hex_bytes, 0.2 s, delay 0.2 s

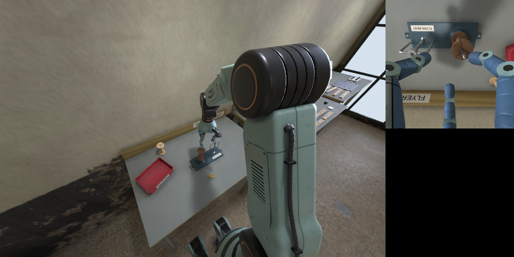R 72 535 484, 0 100 2, -100 0 -4, 64, tips 0 -40 147, 35 20 147, -34 20 147. Base. Head -32 43. Camera 735, 0 68 73, 100 0 0

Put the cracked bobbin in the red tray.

81281D9368008008008C7800800800800800800800800800800800800800800
